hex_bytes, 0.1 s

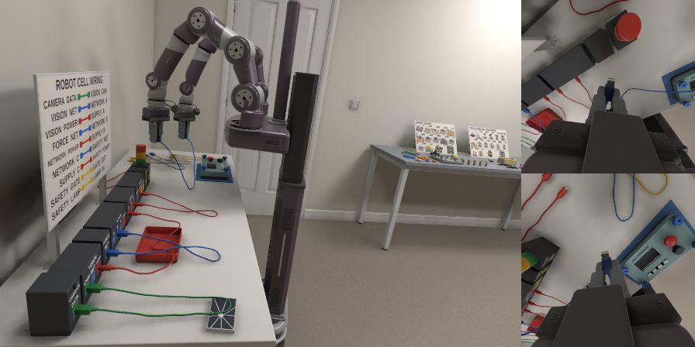R -328 329 1536, -2 100 1, 54 1 84, 15. L -381 299 1282, 0 100 1, 54 -1 84, 15. Base. Camera 1322, 3 29 96, 99 -12 0

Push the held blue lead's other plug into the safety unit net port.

78C7A879B7FF80C79EFF27157157CF7F580E7A9FFF800800800
